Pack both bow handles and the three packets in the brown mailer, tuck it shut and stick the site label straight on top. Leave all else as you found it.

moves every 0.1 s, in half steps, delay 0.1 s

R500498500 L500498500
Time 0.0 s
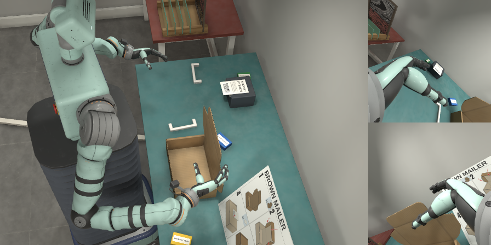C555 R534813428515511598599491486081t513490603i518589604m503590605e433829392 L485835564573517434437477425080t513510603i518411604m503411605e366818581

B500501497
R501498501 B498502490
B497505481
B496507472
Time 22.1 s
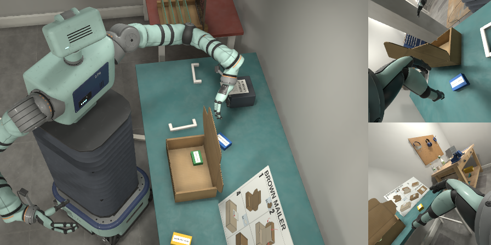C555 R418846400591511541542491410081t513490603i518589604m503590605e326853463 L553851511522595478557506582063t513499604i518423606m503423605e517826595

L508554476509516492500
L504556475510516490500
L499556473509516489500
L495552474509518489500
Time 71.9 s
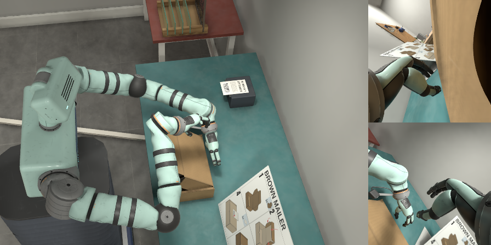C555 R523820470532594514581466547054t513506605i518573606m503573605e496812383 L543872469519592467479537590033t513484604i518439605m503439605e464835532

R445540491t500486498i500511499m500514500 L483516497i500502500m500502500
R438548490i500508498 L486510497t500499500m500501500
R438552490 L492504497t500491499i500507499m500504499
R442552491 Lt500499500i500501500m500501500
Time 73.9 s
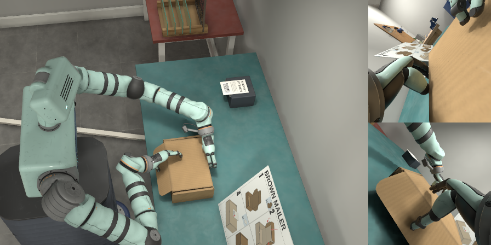C555 R499871466544588519576453544081t515487602i518588605m503589606e482841375 L540876468519592466479537591026t512481605i518442606m504441606e462838532

R499498501498500507500t500506501
R490492501492500518500t500507501
R480484499491500520500e507494510 Lt501499500
R472480499492500518500
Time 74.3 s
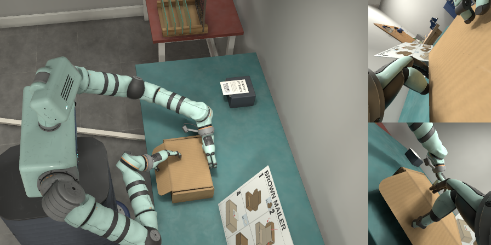C555 R497870465536592515580461546081t514491603i518588605m503589606e482841375 L540876468519592466479537591026t513480605i518442606m504441606e463838532

R466476496t503502500
R463474493501500499500t501500500 Lt501499499
R468480492506500486500t499497501
R476488492508500479500t497496501
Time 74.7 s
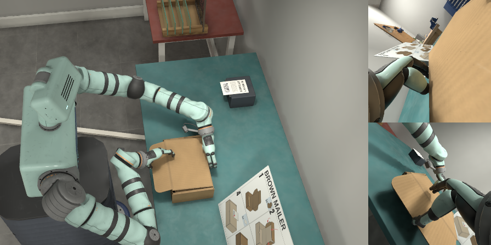C555 R490866464532594514581465546081t515494603i518588605m503589606e481843377 L540876469519592466479537591025t513479604i518442606m504441606e462838532

R486492494506500486500t498497500
Re503494497 Lt500501500
hold
Rt500499500 Lt500501501
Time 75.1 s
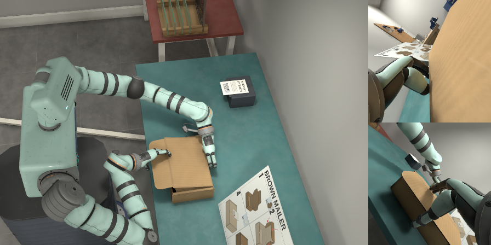C555 R488865463540590518578457545081t513490603i518588605m503589606e480845376 L540876468519592466479537590025t513479604i518442606m504441606e462838532

Lt500501501
hold
R503496500497500503500
R517496501494500511500
R524496502495498513500
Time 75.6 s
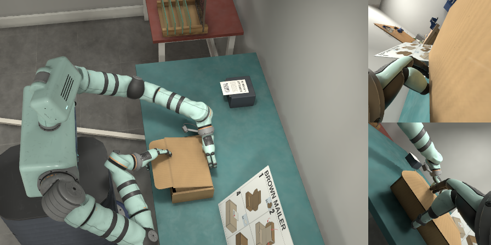C555 R489865464538591516579459546081t513489603i518588605m503589606e480845376 L540876469519592466479537590026t513480605i518442606m504441606e462838532

R520500501503498494500
R516506499511500476500
R514508500514500468500e500496489
R516504502514500468500t499505502e503492492
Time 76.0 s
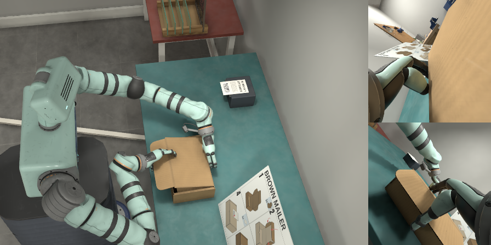C555 R494866464547586521574449544081t514485602i518588605m503589606e481842374 L540876469519592466479537591026t512480605i517442606m504441606e463837532

R521494502511500476500t498506502
R527486502506500486500t498508503 Li501499499
R530480505502500496500t498509503 Lt502500500
R530478505498500504500
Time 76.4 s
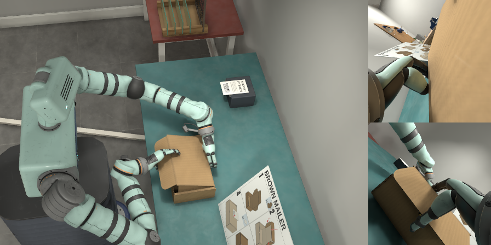C555 R499863465556579525568439541081t514485602i518590604m503589606e483840373 L540876469519592466479537591026t511480605i518442605m504441606e463837532

R530482505495500510500t498510503 Lt503500500
R534484507494500514500t498510503e525462504
R535492508492500518500t497510503 Lt503500500
R534498507489500521500t497510503i500497501
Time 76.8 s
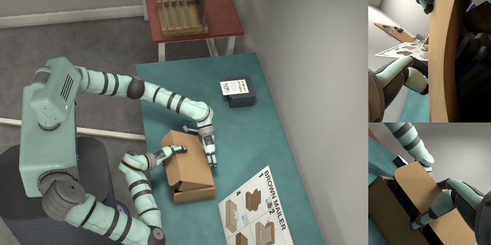C555 R505861466549584522573446543081t514488603i517592603m503590605e486835374 L540876469518592466479537591026t512480604i518442605m504441606e463837532

R527504508488498525500 Li501498501
R520508506488498528500i501495502 Lt503500500
R512512507486500529500t498510502i501494502
R504512504486500529500t498508502i501494502e516472518
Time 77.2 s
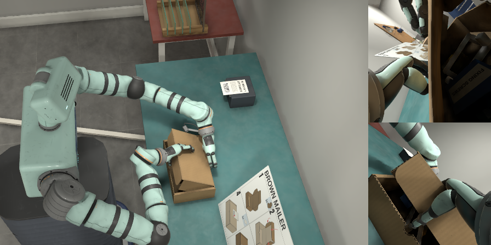C555 R510863467531594514582466547081t512492604i517592603m503591605e490828376 L540876469518592466479537591026t513480604i518441605m504441606e463837532

R490512501488500528500t498506501 Li500499500
R480512499489500524500i501493502m501498500
R476510498491498517500t499503501
R472512496495498510500 Lt501500500
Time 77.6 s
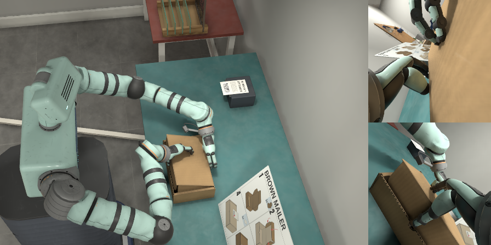C555 R508865467517598508586481548081t512493604i517589604m503590605e492825378 L540876469518592466479537591026t514480604i518441605m504441606e463838532

R469516496t499502501i502495502 Li500501500
R473522495499500499500 Lt498500500
R477528496502500496500t500502501
R483526497503498494500t501502500m499497501
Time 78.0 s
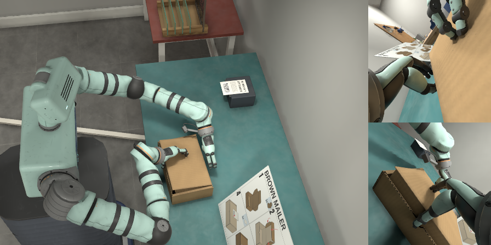C555 R503868466518598508586481548081t511492604i518589604m504592604e490828378 L540876468519592466479537590026t514480604i518441605m504441606e462838532

R490514498t501500500m499496501
R494498500t501498499
R494476500499500501500t501496499i500496501m500495501
R496456498m500496501e513474505
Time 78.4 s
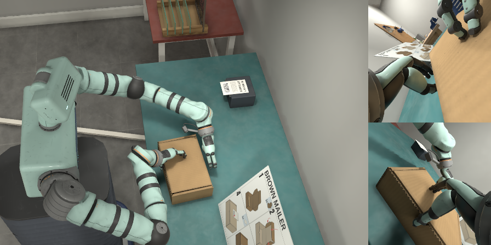C555 R501869466520598509585478548081t512492604i519585606m503589605e489831377 L540876468519592466479537590026t513480604i518441605m504441606e462838532

R499446499i499503499m500500501
R497454500t500499500i499506498m500502500 L497496500
R497474500
Ri500504499
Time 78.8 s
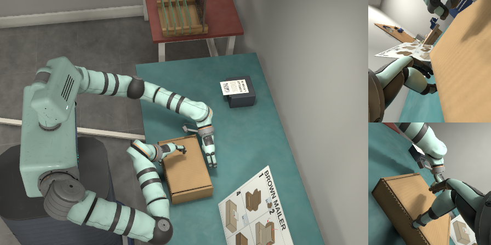C555 R501860466520598509585479548081t513490603i518586605m503589606e491826378 L540876468519592466479537590026t513480604i518441605m504441606e462838532

hold
hold
L500474511t500501500i500499500
L503450524
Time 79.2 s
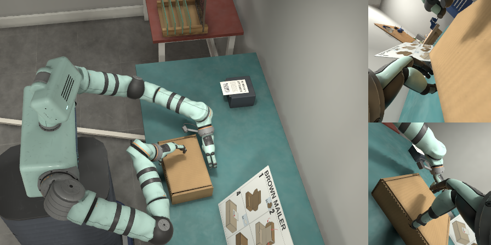C555 R501860466519598509585479549081t513490603i518589604m503590606e492826378 L540875469519592466479537590026t513480604i518441605m504441606e462838532

L504440537499496499500
L504444551494490497500
L503462574487480495500e471498551
L504484595480468494500e451516556
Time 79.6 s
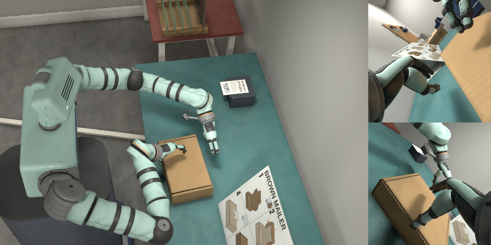C555 R501860466519598509585479549081t513490603i518589604m503590606e491826378 L542863481524590464472542587027t513481604i518440605m504441606e459834543

L505498608476460492500e437532553
L505506616473456492500
L505508619472454491500
L506508618473454489500
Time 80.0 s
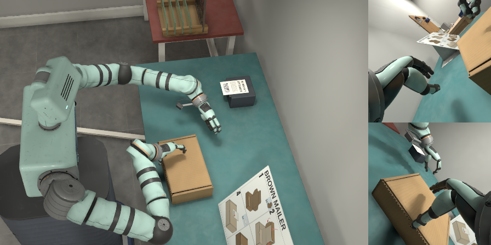C555 R501860466519598509585479549081t513490603i518589604m503590606e491826378 L544864506542581458451559564028t513481604i518440605m504441606e444842554

L506508615473454489500
L506508615473454489500
L506508615473452489500
R499498499 L506508615475452491500e471530486
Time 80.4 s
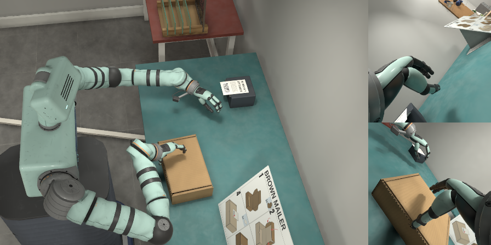C555 R501860466519598509585479549081t513490603i518589604m503590606e491826378 L546865529559570460440571536028t513481604i518440605m504441606e436848555

L506510612475454491500e482526481
L505508605475456491500
L503508585479462492500
L502506561486472494500
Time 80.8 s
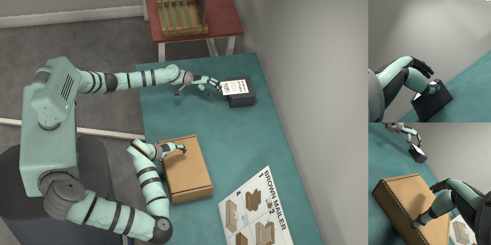C555 R501860466519598509585479549081t513490603i518589604m503590606e491826378 L548866556576558471439579498028t513481604i518440605m504441606e431855550

L502502531493484498500
hold
L497498500
hold
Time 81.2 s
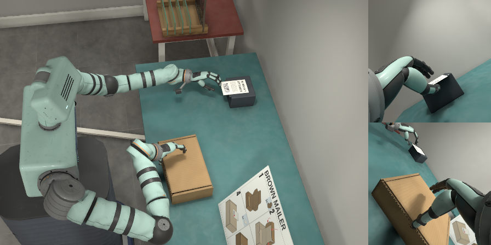C555 R501860466519598509585479549081t513490603i518589604m503590606e491826378 L548867560579556474440580491028t513481604i518440605m504441606e431855549

L500498497
L510504499
L518510502
L524508502
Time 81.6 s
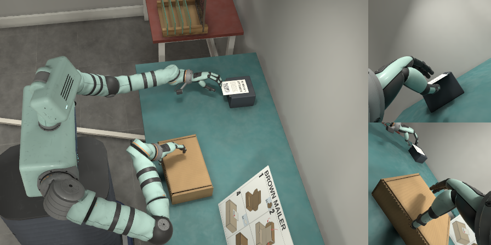C555 R501860466520598509585479549081t513490603i518589604m503590606e491826378 L550868560579556474440580491028t513481604i518440605m504441606e433855548

L524502502
L523500501500500500500
L521498502
L513496499
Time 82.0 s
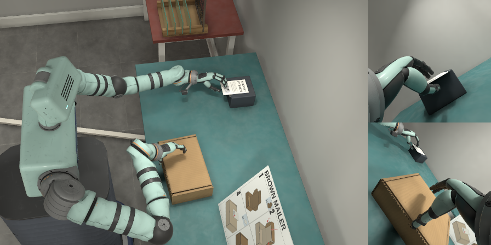C555 R501860466519598509585479549081t513490603i518589604m503590606e491826378 L556870561579556474440580491028t513481604i518440605m504441606e441852545

hold
hold
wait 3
L497494497
hold
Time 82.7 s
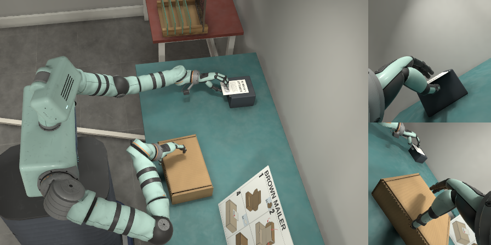C555 R501860466519598509585479549081t513490603i518589604m503590606e491826378 L557870561579556474440580491028t513481604i518440605m504441606e444851544

hold
L497496497
hold
Lt500497500i500503500m500504500
Lt500495500i500505500m500506500
Li500505500
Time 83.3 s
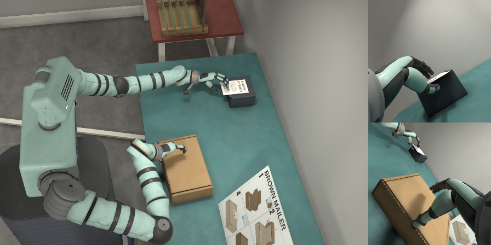C555 R501860466519598509585479549081t513490603i518589604m503590606e491826378 L557870561579556474440580491023t513479604i518443605m504444606e443851544

Lt500496500i500506500m500506500
Lt500496500i500506500m500506500
Lt500496500i500506500m500506500
Lt500496500i500506500m500506500
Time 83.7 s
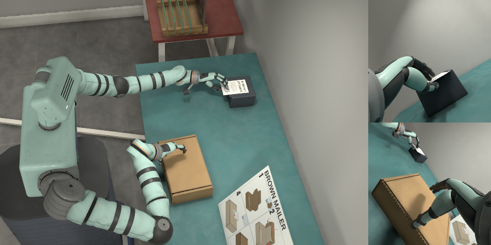C555 R501860466519598509585479549081t513490603i518589604m503590606e491826378 L557870561579556474440580491013t513475604i518449606m504450606e443851544

Lt499496500i500506500m500502499
Lt499496500i500506500m500501499
Lt500495500i500506500
Lt500494499
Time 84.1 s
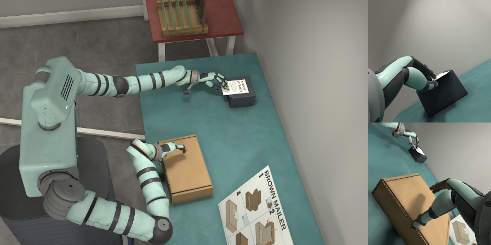C555 R501860466519598509585479549081t513490603i518589604m503590606e491826378 L557870561579556474440580491006t513472605i518455606m503451606e443851544

Lt500497499i499503499m500502499
Lt500493497i499504498m500504498
Lt501489496i499507497m500505498
L499494499t501486495m500505498
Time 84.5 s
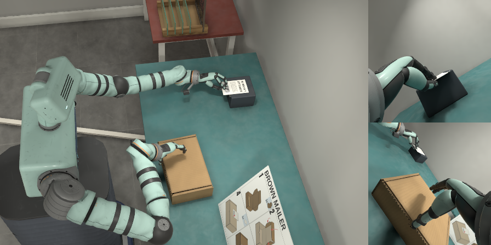C555 R501860466519598509585479549081t513490603i518589604m503590606e491826378 L557870561579556474440580491003t513471605i518459605m503452605e443851544

L496478498
L493458498
L493444498t501490496i499506497
L492434497t502491497i499505498e480484538
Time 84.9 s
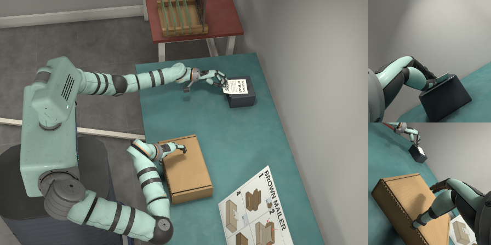C555 R502860466519598509585479549081t513490603i518589604m503590606e491826378 L557864561579556474440579491000t512467603i518460605m503455604e441851546

L492426497i499504498m500502499e482474545
L492424497e484468545
L493430496e489464541
L493440496e493466537
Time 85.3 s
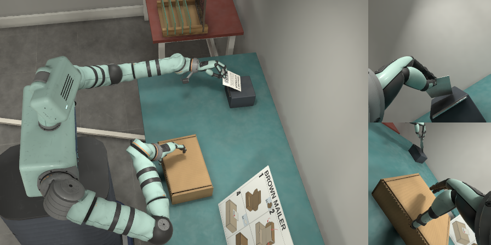C555 R501860466519598509585479549081t513490603i518589604m503590606e491826378 L555849561579556475440580491000t512468604i517461604m503455604e436846556

L494462497e498480518
Le503494503
Lt503492498i500503499
Lt502494498i500501499
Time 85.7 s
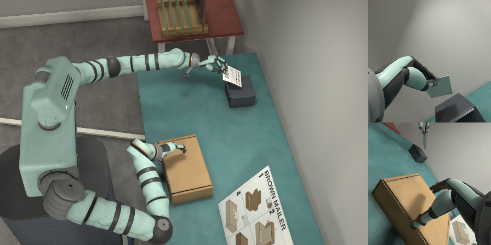C555 R501860466519598509585479549081t513490603i518589604m503590606e491826378 L555843561579556474440580491000t512468604i517461604m503455604e435841562

B500499501
B499492504
B498480510
L499492490501500499500 B496467517
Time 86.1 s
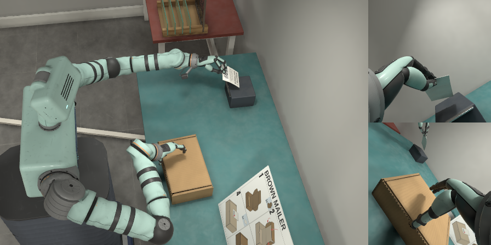C555 R501860465519598508584479550081t513490603i518589604m503590606e493826375 L553844561579556475440580489000t512468604i517460605m503455604e433841558

L499488484 B495456523
B494447527
B494442529
B494441530
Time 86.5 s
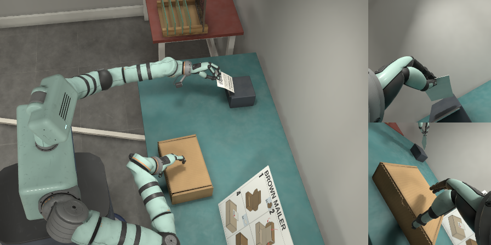C555 R501860451519598511581479555081t513490603i518589604m503590606e497826364 L547843550581556481442580486000t512468604i517460605m503455604e428841544

B494444528
B494450525
B495460521
B497472515
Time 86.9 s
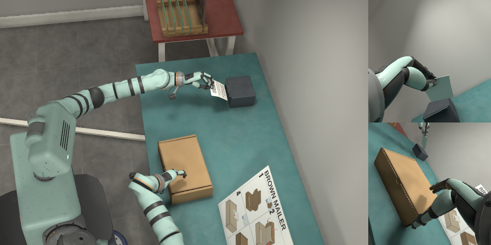C555 R502860435518598513575479562081t513490603i518589604m503590606e508826347 L539843537582556488443580481000t512468604i517460605m503455604e420841518

B499485507
hold
hold
hold
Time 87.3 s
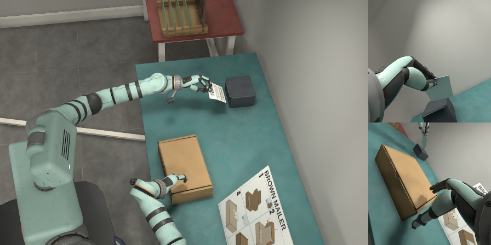C555 R503860433517598512574479563081t513490603i518589604m503590606e509826345 L538843536582556489443580480000t512468604i517460605m503455604e420841514

Lt503494499
hold
hold
hold
